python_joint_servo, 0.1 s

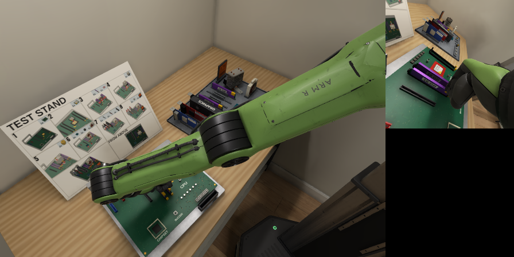R joints 41 22 27 -107 146, 428 -417 77, -6 7 -100, -98 -21 4, 0, tips 21 44 80, 18 45 124, 7 43 74, -10 40 67. Torso joints 884. Base. Camera 482 -114 730, -32 -54 -78, -86 51 0
arm.servo_j([0.715, 0.381, 0.470, -1.863, 2.555])
arm.gripper.move(0.000)
arm.move_thumb(0.021, 0.044, 0.080)
arm.move_index(0.018, 0.045, 0.124)
arm.move_middle(0.007, 0.043, 0.074)
arm.move_ring(-0.010, 0.040, 0.067)
torso.move(0.884)
base.move(0.000, 0.000, 0.000)

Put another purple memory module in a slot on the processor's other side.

arm.servo_j([0.686, 0.387, 0.569, -1.943, 2.546])
arm.move_thumb(0.022, 0.044, 0.081)
arm.move_index(0.017, 0.047, 0.124)
